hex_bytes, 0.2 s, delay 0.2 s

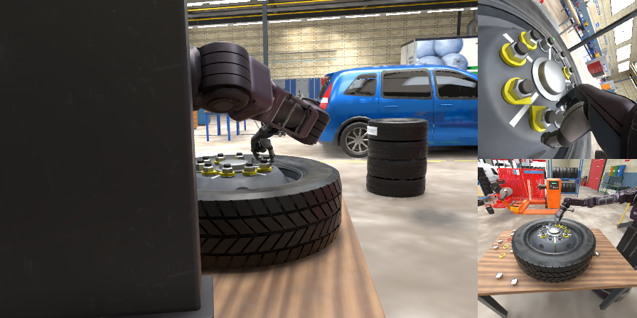R 76 214 1237, 22 95 21, -69 0 72, 33, tips 13 8 104, 13 71 105, 5 37 62, -9 35 54, -18 32 49. Base. Camera 463, -1 17 99, 100 3 0

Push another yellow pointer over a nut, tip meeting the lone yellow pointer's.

92E6FD6A67C488770C9688008008008008008008008008008007F780C800800800800800800
